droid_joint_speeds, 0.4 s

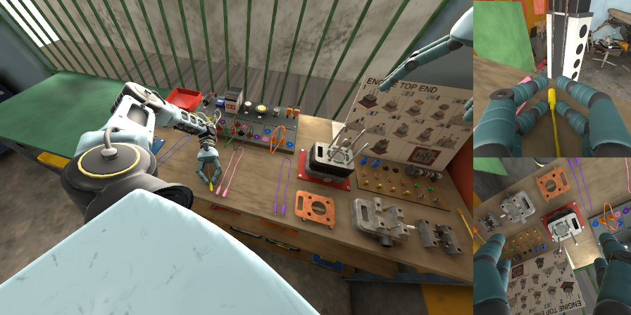R joints 126 -11 -127 24 -37 107 121, 548 -25 1226, 0 0 -100, 0 100 0, 112, tips 19 -66 131, 19 66 131, -19 66 131, -19 -66 131. L joints 71 66 -124 73 -28 98 122, 254 324 847, -62 -74 -26, -77 64 1, 7, tips 19 12 131, 19 -12 131, -19 -12 131, -19 12 131. Torso joints 707. Base. Head 43 54. Camera 108 52 1398, 43 40 -81, 68 -74 0

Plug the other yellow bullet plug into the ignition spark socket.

[0.00, 0.00, 0.00, 0.00, 0.00, 0.00, 0.00, 0.00, 0.000, 0.000, 0.000, 0.000, 0.000, 0.000, 0.000, 0.000, 0.000, 0.000, 0.000, 0.000, 0.00, 0.00, 0.00, 0.00, 0.00, 0.00, 0.00, 1.00, 0.000, -0.005, -0.002, 0.000, 0.006, -0.005, 0.000, 0.007, -0.004, 0.000, -0.007, -0.004, 0.000, 0.000, 0.000, 0.000, 0.00, 0.00]
